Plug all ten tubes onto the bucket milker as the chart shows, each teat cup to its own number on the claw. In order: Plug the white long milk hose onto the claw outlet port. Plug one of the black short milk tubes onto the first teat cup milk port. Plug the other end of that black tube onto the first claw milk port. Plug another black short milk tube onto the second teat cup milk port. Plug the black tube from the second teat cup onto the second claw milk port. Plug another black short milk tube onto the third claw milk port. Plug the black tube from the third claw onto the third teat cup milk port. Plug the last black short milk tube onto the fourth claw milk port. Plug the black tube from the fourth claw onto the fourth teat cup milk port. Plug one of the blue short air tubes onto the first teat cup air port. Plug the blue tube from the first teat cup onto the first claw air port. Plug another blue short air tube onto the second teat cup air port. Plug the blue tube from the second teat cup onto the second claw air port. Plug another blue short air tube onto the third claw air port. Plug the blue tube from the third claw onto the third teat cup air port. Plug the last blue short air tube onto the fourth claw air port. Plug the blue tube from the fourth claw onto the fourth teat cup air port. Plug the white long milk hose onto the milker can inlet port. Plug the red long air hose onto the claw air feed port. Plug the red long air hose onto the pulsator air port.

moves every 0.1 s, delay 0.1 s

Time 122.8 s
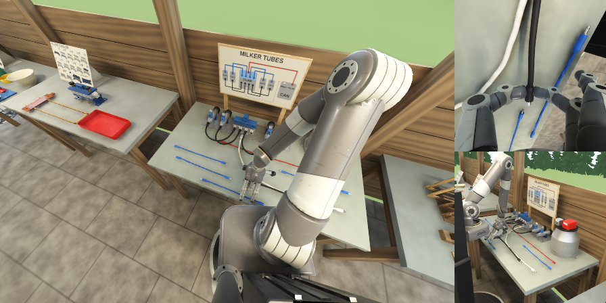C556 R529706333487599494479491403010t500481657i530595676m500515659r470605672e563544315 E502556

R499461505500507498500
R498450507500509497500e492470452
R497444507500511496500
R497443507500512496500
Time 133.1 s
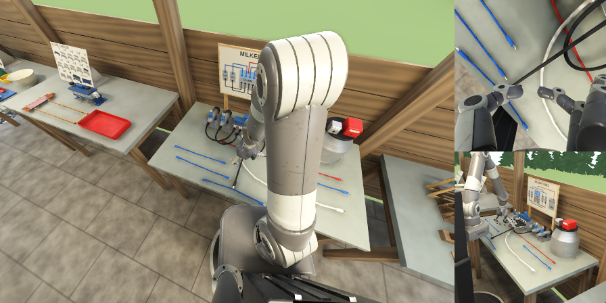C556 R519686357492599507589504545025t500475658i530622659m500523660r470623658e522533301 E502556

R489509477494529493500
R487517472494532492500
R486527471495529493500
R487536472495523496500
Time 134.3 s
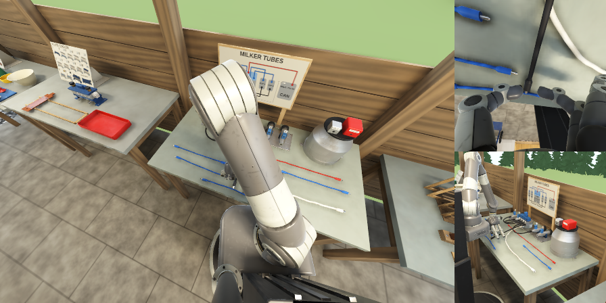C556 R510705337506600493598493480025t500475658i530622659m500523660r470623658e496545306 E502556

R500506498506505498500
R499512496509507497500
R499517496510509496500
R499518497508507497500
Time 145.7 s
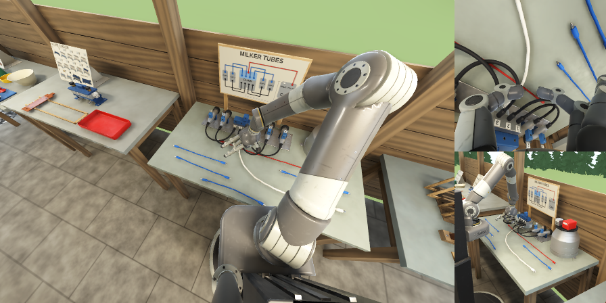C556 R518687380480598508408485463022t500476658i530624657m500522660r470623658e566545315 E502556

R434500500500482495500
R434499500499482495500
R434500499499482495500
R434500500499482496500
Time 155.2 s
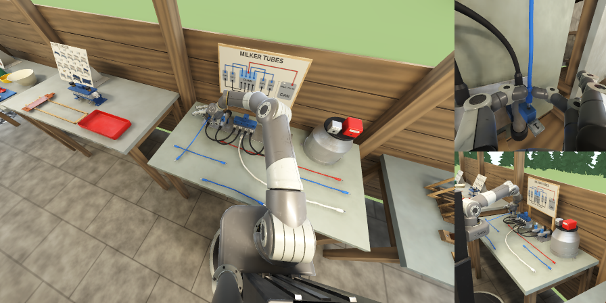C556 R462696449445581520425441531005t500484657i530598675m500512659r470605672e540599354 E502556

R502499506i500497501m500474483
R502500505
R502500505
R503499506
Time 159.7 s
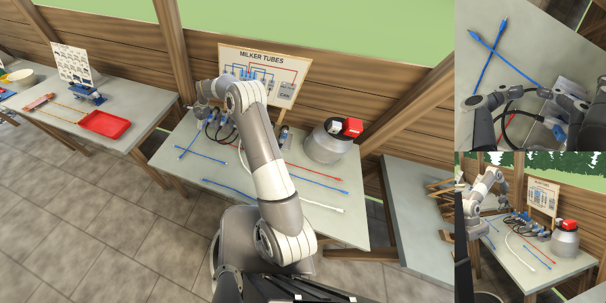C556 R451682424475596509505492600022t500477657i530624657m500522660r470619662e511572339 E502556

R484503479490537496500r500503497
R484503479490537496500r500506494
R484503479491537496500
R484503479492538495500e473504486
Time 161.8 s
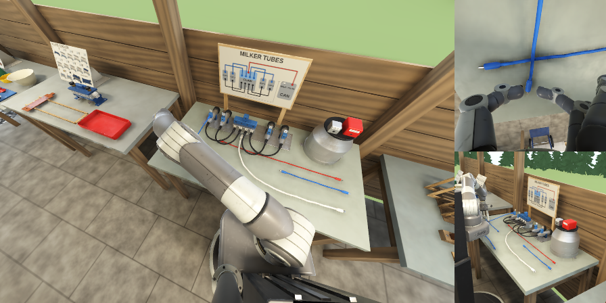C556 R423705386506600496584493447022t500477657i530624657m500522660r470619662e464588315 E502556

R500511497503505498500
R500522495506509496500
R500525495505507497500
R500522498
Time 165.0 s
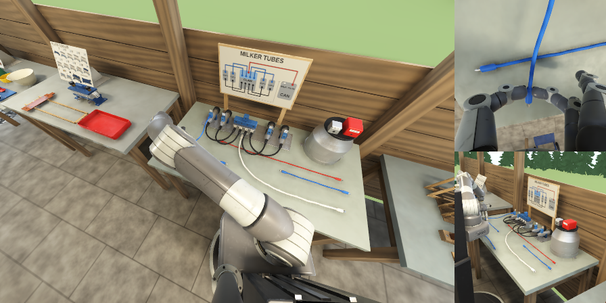C556 R426704385510600501583493444006t500483657i530595676m500512659r470596676e462587310 E502556

R539474506497470503500
R546469506497465503500
R550468507497461502500
R550470507497459502500
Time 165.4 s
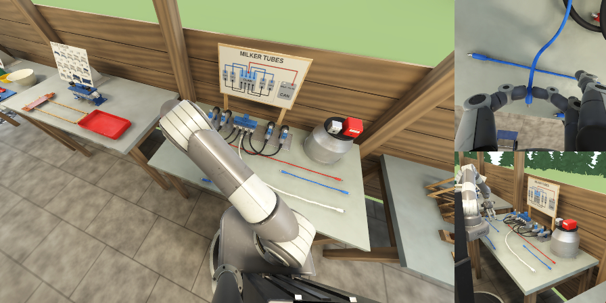C556 R440695386505600501598495481006t500483657i530595676m500512659r470595676e473570313 E502556

R549473507497459502500
R548476507498460502500
R546480507499460502500
R544484507499460502500
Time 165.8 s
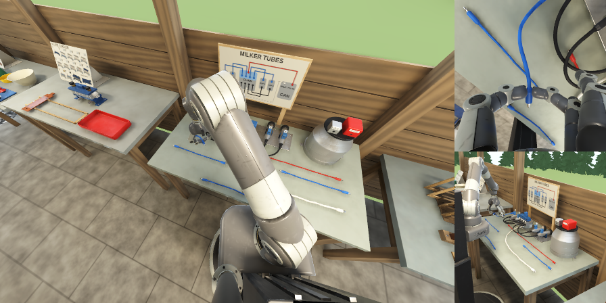C556 R464681390501600501587499550006t500483657i530595676m500512659r470595676e492554316 E502556

R542487507500460501500
R541491507500460501500
R539493506500460501500
R537495508501460501500
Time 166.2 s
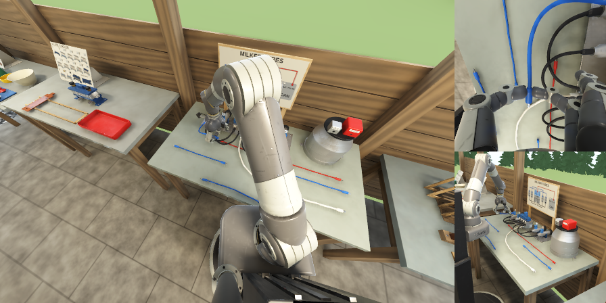C556 R480677392498600501549500587006t500483657i530595676m500512659r470595676e509547318 E502556

R534496509502460501500
R530499511502460501500
R526501514502460501500
R521503517503460501500
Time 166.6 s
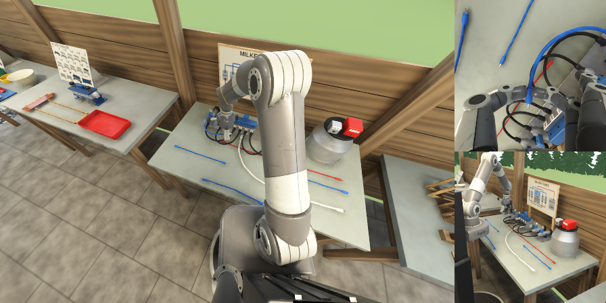C556 R496675397495600502481497598006t500483657i530595676m500512659r470595676e523545321 E502556

R516505520504460502500
R511508522504460502500
R508510525505461502500
R508515530506465502500
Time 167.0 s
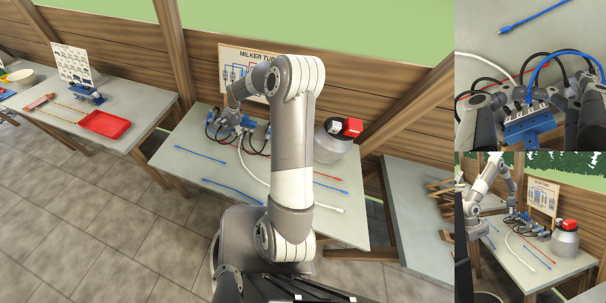C556 R502678406491600504428491569006t500483657i530595676m500512659r470595676e533550327 E502556

R510518533507471501500
R510518529506482500500
R507514521504493499500
R503508510
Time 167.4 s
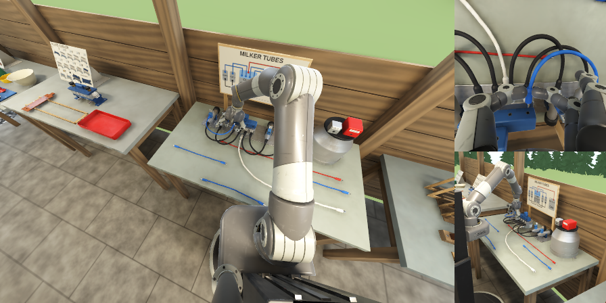C556 R506686419488599508408486538006t500483657i530595676m500512659r470595676e540560335 E502556

hold
hold
R501499500501500500500
hold
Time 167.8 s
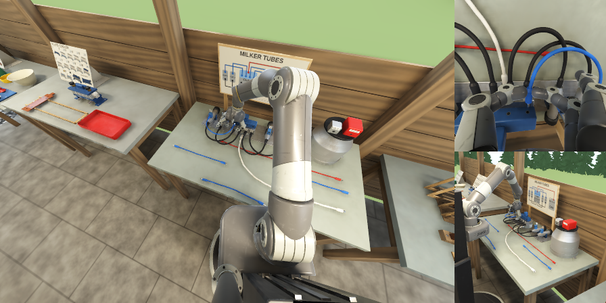C556 R507687421489599509408486537006t500483657i530595676m500512659r470595676e540562337 E502556

hold
hold
R500500499500499500500
hold
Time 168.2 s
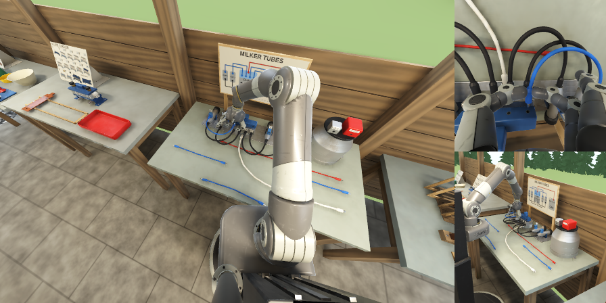C556 R507687421489599509408486537006t500483657i530595676m500512659r470595676e540562337 E502556

hold
hold
hold
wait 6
R502499504499499500500
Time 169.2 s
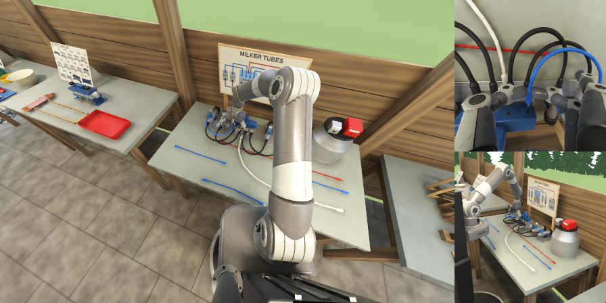C556 R507687420489599509408486537006t500483657i530595676m500512659r470595676e541562337 E502556

R504499508
R504500508
R503500506500499501500
R502500505
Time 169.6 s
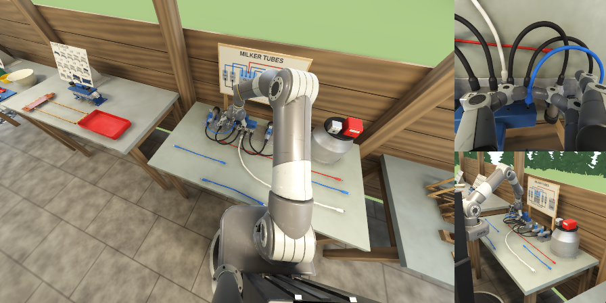C556 R508687423489599508408487536006t500483657i530595676m500512659r470595676e541564338 E502556

R502500506500500500500
R502500505
R502500505
R503499506
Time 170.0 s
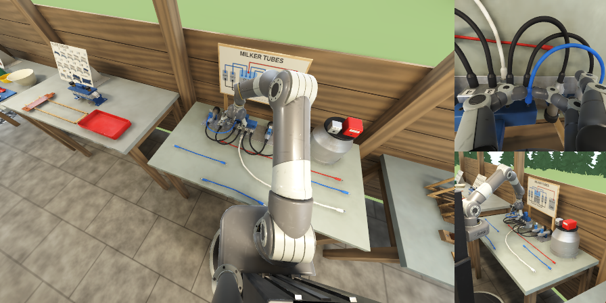C556 R509687425488599508408486536006t500483657i530595676m500512659r470595676e542565340 E502556

R504499508
R504499508
R505498510
R506498512
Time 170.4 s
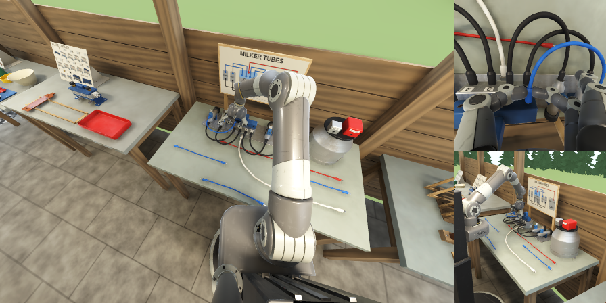C556 R510687427488599508408486536006t500483657i530595676m500512659r470595676e542567341 E502556

R506498513
Rt500516490m500474481r500499500
hold
hold
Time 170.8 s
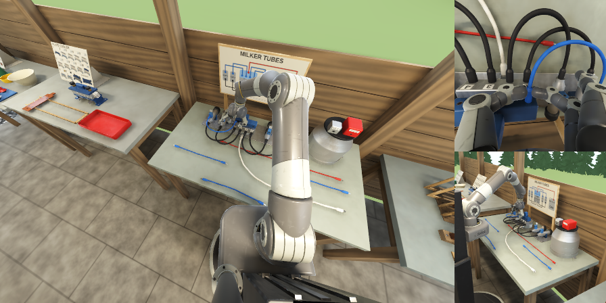C556 R510687429488599508408486536006t500483657i530595676m500512659r470595676e542568342 E502556

R502498504
R500499499
R499499498
R499499497
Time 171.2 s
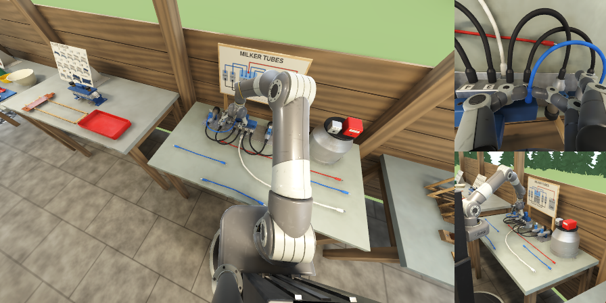C556 R510687428488599508408486536006t500483657i530595676m500512659r470594676e542567341 E502556

hold
hold
Rt500513493m500479487
Rt500504498m500492496
Rt500499500m500501500
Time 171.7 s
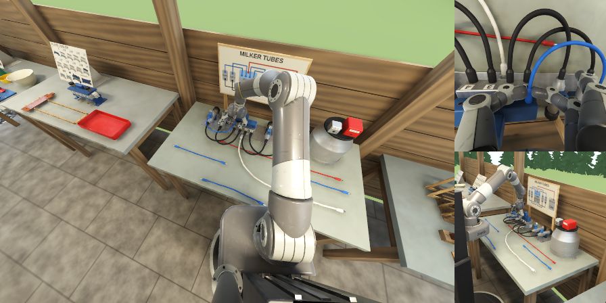C556 R510686427488599508407486535006t500483657i530595676m500512659r470594676e542567340 E502556

Rt500498500m500501500
Rt500497499m500502499
Rt500496499m500503499
Rt500495500i500514492m500506499r500514493
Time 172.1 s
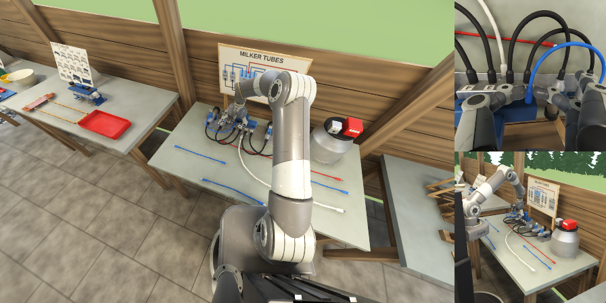C556 R510686427488599508408486535011t500480657i530595676m500515660r470594676e542567340 E502556

Rt500498501i500520489m500505500r500520489
Ri500520488m500503501r500517490
Ri500516489r500514490
R500499500i500510492r500511492
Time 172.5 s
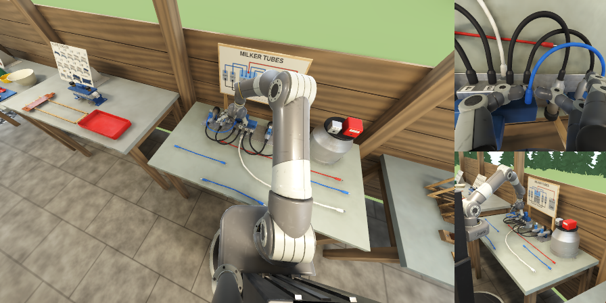C556 R510686427488599508408486535019t500477657i530611668m500520659r470610668e542566340 E502556

R500491496i500507494r500509493
R499482491500499500500r500505496
R495472481500495498500
R489468470499490497500t500499500m500501500
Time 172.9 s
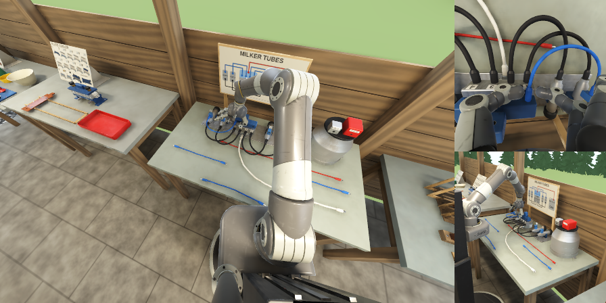C556 R510682425488599508407486535020t500477658i530624658m500520660r470623658e542563338 E502556

R480474457499481496500r500501499
R476485448499473496500
R473497444499468496500
R471505443498465496500
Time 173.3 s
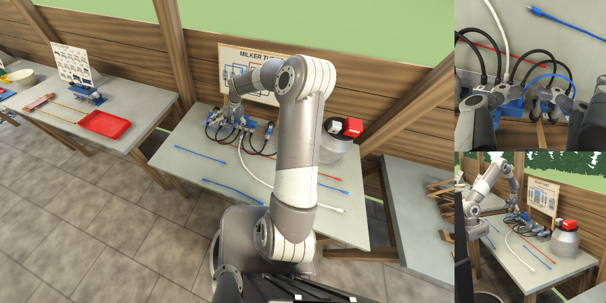C556 R502672408491599506401491509021t500477658i530624657m500521660r470625657e540550327 E502556

R470510443498464497500
R471512444498464498500
R471513444498464499500
R471513445498464499500
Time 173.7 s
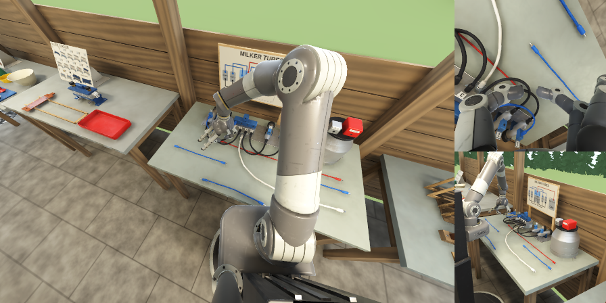C556 R489675383495600501410495456021t500476658i530624657m500521660r470625657e538544320 E502556

R471515445498465499500e494500500
R472518446497467500500e492503504
R474527450498472501500e486508509
R476535456498478501500
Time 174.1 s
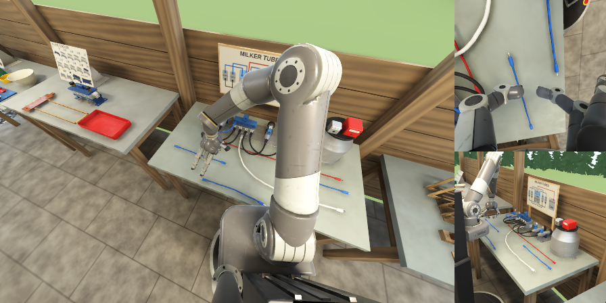C556 R478681362497600497441495420021t500476658i530624657m500521660r470625657e534543320 E502556

R481540464499485500500
R486540473500491500500
R491532481500495501500
R494521489500497501500
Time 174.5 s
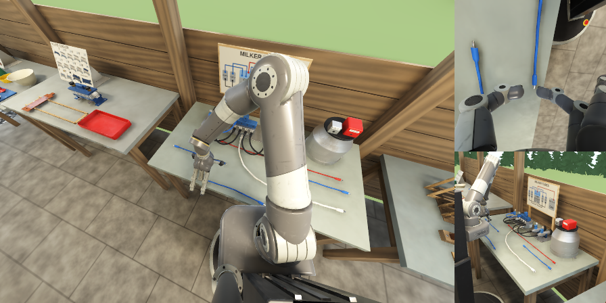C556 R468699342498600494469494405021t500476658i530624657m500521660r470625657e524550326 E502556

R498510495
R500503498
hold
hold
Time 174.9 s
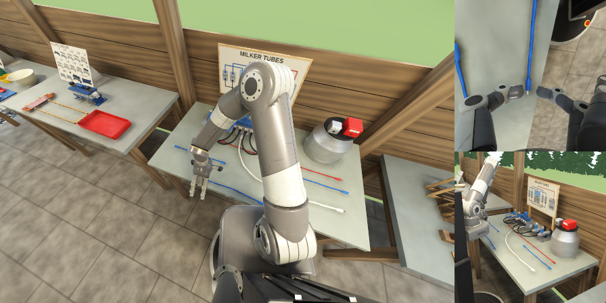C556 R466705339498600494471493404021t500476658i530624657m500521660r470625657e520553328 E502556

R500511499499500499500
R500523498
R500527499500500499500
R500522500
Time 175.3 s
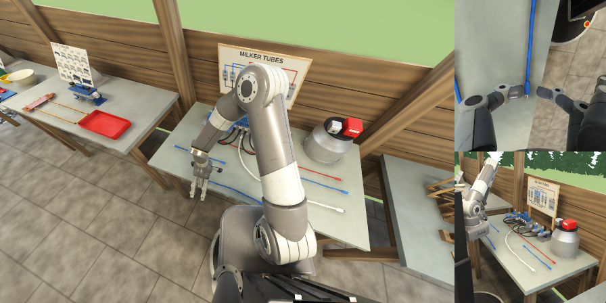C556 R466710339499600493471492405021t500476658i530624657m500521660r470625657e517557331 E502556

R501512500
R501504500
hold
Rt500503502m500496500
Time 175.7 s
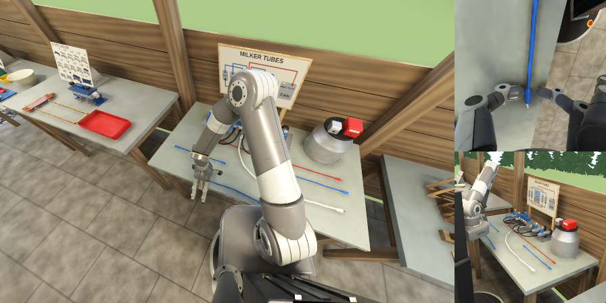C556 R466716339499600493471493405021t500477657i530624657m500521660r470625657e513561333 E502556

Rt500504501m500495500
Rm500495500
Rt500503501m500495500
Rt500503501m500495500
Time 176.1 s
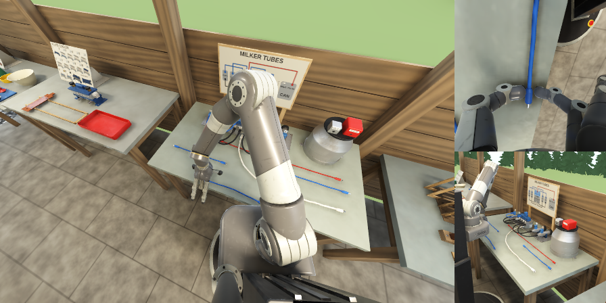C556 R466716339499600494471494405013t500480657i530624657m500517660r470625657e513561333 E502556

Rm500495500
Rt500501499i500499501m500495497r500499501
Rt500508495i500495504m500484490r500494505
Rt500514491i500493506m500476482r500493506
